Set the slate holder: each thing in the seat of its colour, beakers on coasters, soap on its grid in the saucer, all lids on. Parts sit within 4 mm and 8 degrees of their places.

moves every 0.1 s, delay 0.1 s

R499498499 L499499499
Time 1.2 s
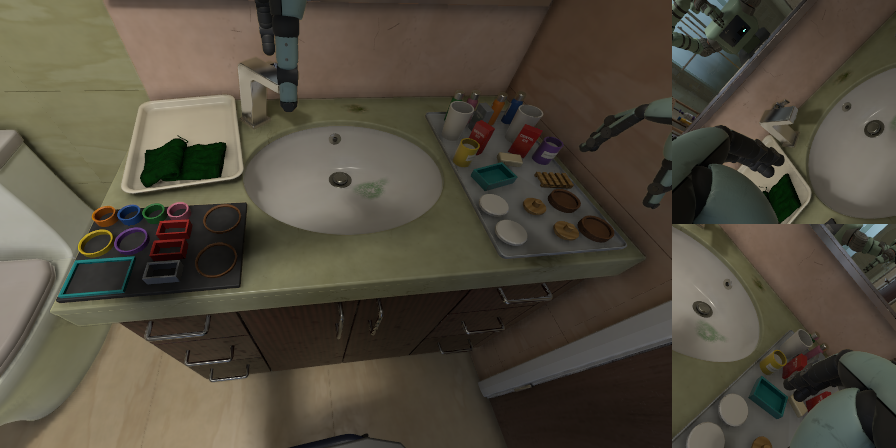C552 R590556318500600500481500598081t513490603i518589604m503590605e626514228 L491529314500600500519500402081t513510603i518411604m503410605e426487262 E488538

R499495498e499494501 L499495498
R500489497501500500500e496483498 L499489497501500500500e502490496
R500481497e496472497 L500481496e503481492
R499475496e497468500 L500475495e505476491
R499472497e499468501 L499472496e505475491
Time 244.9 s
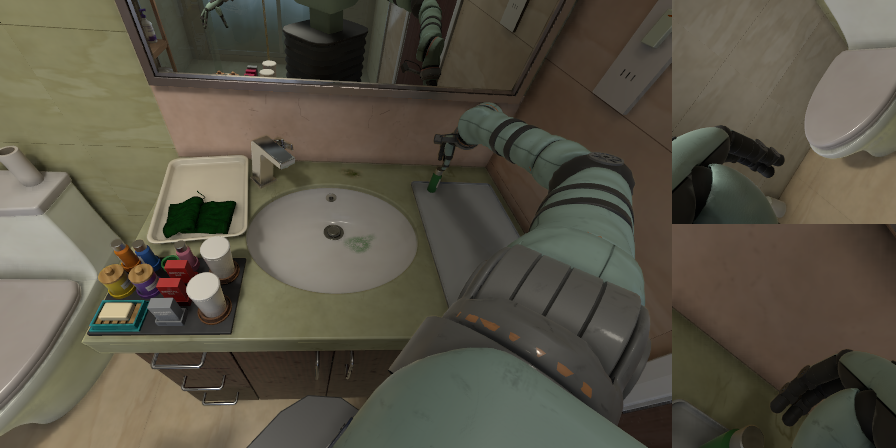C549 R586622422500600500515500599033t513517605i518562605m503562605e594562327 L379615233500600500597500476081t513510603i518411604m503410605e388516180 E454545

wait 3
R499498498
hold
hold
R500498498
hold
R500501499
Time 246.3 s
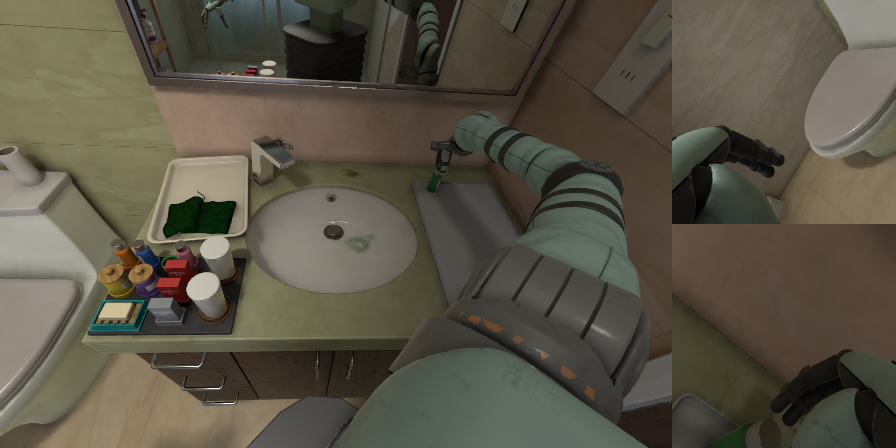C549 R585628421500600500515500599033t513517605i518562605m503562605e593566327 L379615233500600500597500476081t513510603i518411604m503410605e388516180 E454545

R500500498t500505500m500495500
Rt500505500i500496500m500495500
Rt500499500i499501500m500495500
Rt500502499i499499499m500499499
Rt500505498i499495499m500500499
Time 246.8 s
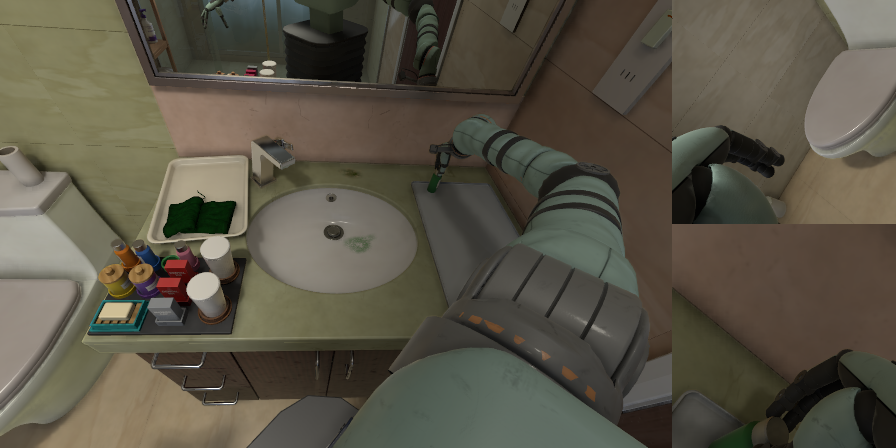C549 R585629421500600500515500599019t513523605i518555605m504554606e593566327 L379615233500600500597500476081t513510603i518411604m503410605e388516180 E454545

Rt500505499i500496500
Ri500496500
hold
Rt500505499i500496499m500499500
R498492498500499500500t501506499i500495499
R494481496500497500500
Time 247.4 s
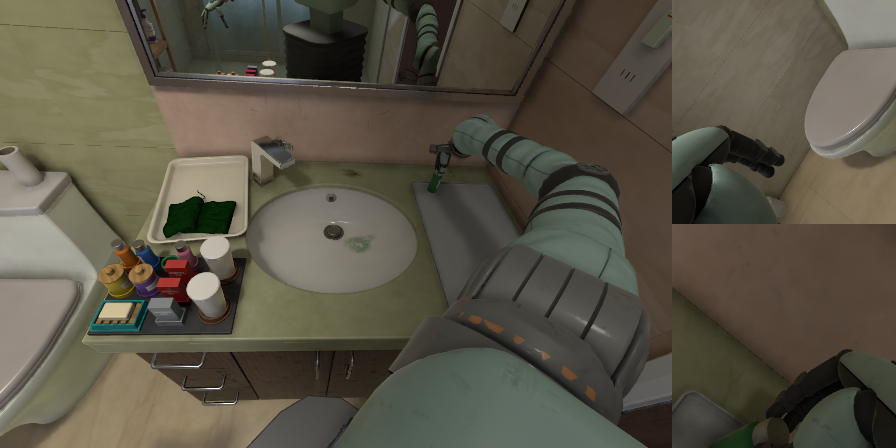C549 R585629421500600500515500599017t513524604i518553606m504555605e593566327 L379615233500600500597500476081t513510603i518411604m503410605e388516180 E454545

R484475491500494500500m500498500
R471478484500490500500t501507498i500494498
R459484479500486500500t501508498i499493498
R453490477500484500500t501509497m500498499
R451493476500484501500t501510497i499492497
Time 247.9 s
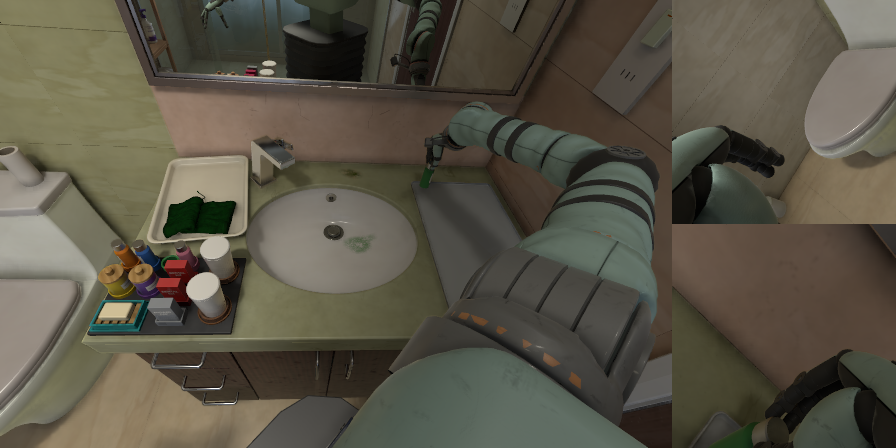C549 R573620416501600500500500600016t513525604i518553606m503554605e597557325 L379615233500600500597500476081t513510603i518411604m503410605e388516180 E454545

R450494476500484501500m500497499
R451492476500484500500
R451490476500484500500m500498499
R450489475499484501500t501510497
R450488475499485501500
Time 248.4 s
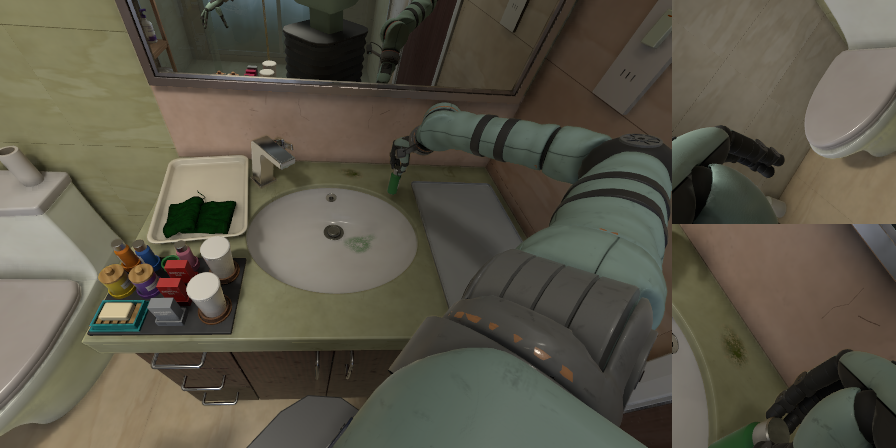C549 R546617403501600501471500596015t513525604i517553605m503553605e597553325 L379615233500600500597500476081t513510603i518411604m503410605e388516180 E454545

R451488476500486501500
R451488476500487501500
R451488476500488501500
R451488476499489501500
R451488476499490500500
